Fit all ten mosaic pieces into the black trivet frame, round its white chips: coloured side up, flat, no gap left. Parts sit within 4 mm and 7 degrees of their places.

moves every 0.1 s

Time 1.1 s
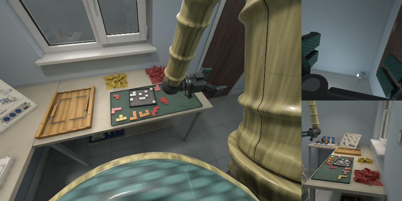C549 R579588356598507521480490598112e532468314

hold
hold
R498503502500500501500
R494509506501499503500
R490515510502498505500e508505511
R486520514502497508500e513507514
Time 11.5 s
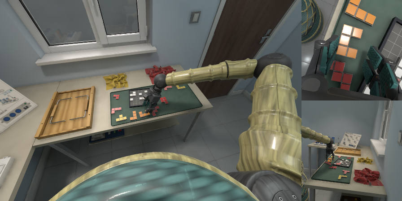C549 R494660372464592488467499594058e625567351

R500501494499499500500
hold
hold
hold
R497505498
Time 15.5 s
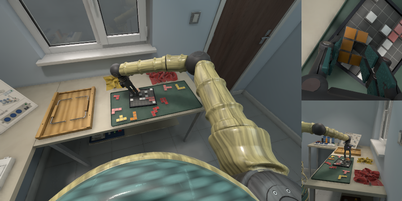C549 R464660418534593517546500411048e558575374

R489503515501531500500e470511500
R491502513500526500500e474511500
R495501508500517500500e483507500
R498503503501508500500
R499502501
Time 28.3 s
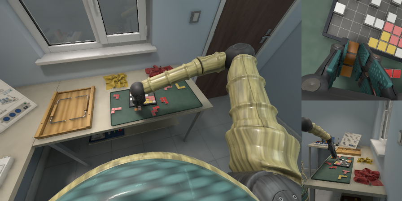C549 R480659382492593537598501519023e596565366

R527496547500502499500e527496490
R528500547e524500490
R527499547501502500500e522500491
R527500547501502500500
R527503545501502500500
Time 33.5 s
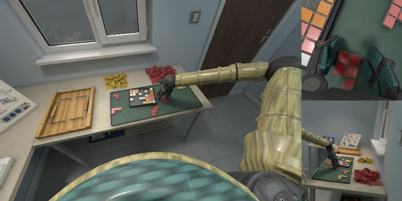C549 R525667407489592537596501527058e634567345

hold
R500500500
hold
R500499499500500500490
R499493499500500500490
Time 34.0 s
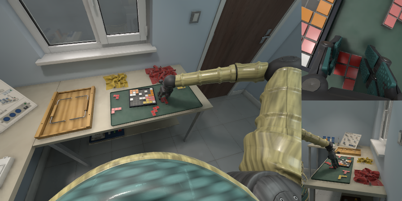C549 R525667407489592537596501527048e634567345

R497486499500499500500
R490483497500492499500e499494500
R481484495500484499500
R469487492500476500500
R460489490500469500500e486492510
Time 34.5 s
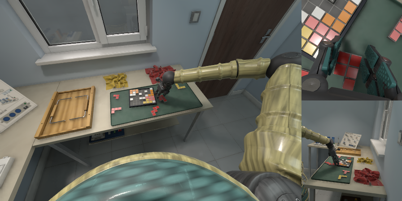C549 R519660405484592534591500542048e632563346

R456493488500465500500e482495513
R456497487500464500500e480497514
R455499487500464500500e474499517
R456500488500465500500e471501518
R455501487500464501500e470504518
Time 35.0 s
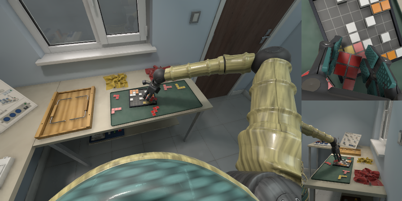C549 R493658398465593515540500592048e619562354

R457503487500465501500e468508518
R461502489500468500500e469512517
R467502490500472500500
R479502493500482500500
R491502497500492500500
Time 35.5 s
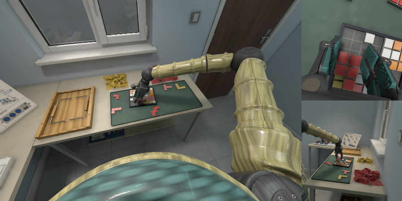C549 R474660393462593495488500599048e605566362

R498503499
R499505499
hold
hold
R500499500
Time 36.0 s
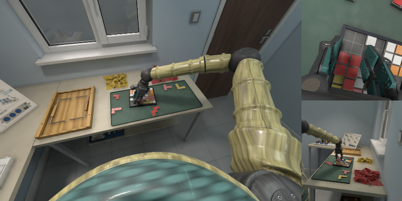C549 R474661393462592495486500599048e603567363

hold
hold
R500501501
R500502502499500501500
R499506501
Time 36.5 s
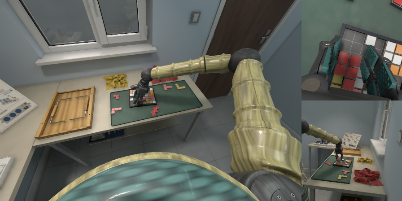C549 R474662394462592494486501599048e604568363

R500509500500500500500
R500508499
R499506500
hold
R500501500
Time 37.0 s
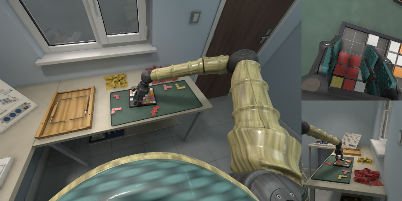C549 R473665394462592494486501599048e603569364

hold
hold
R500500500500500500510
R500500500500500500507
hold
hold
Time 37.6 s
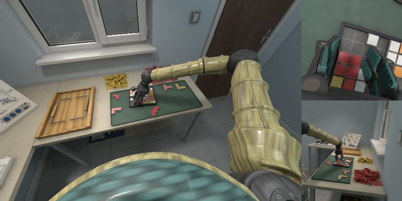C549 R474665394462592494486501599055e603569363

R499497499
R499493499e502499499
R493490496e497498501
R481489491500499500500e487497505
R466489485e476494509
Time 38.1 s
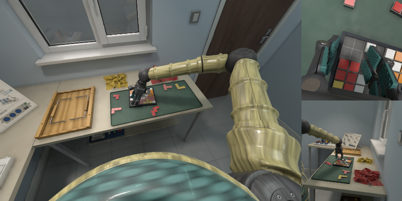C549 R469661392462592494486501599055e600568364

R452493478e461494513
R444496474500499501503e453495514
R441499473e450496513
R445501475e449499511
R451502477e455500508
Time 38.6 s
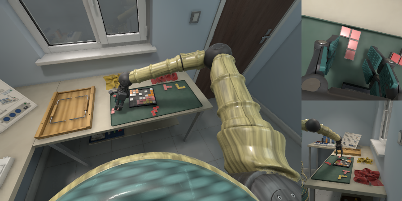C549 R439660378461592493484501599058e576566371

R463502483e467501505
R480501491501500501500e483501502
R493500497
hold
R500499500
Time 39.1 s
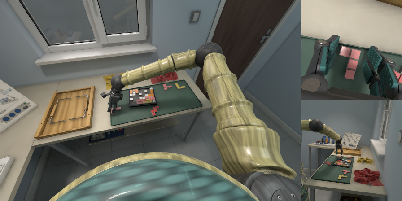C549 R431660374461592494484500599058e566565373

hold
hold
R497506500
R493511499
R492514499
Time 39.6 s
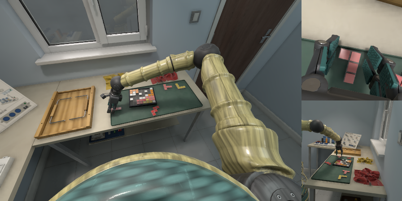C549 R429663374461592494484500599058e564567373

R494512499
R498508499e498508501
R500504500500500500481
R500502500
hold
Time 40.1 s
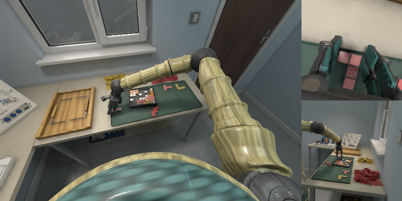C549 R428668374461592494484500599048e563571373

hold
R499499500500500500490
R500494500500500500490
R501487501500501500500
R505483505500507500500
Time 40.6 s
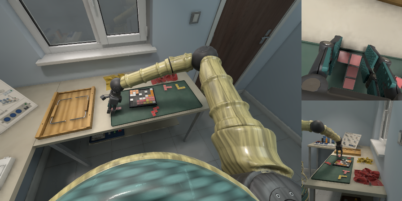C549 R429664374461592494486500599048e563569373

R511484511500514500500e511486498
R517487518500523500500e516484497
R522490523500529500500e517481496
R525492526500532500500e515483496
R525496525500533500500e514486496
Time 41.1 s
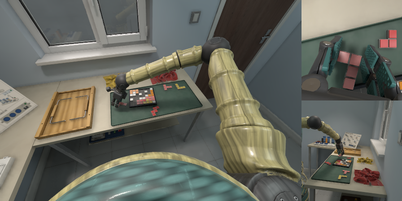C549 R439658386462592513534500594048e571560371

R525499526500534500500e512491497
R526500526500533499500e509496498
R526500526500533499500e506499499
R525501525501533500500e506499499
R525501525501534500500e501502500
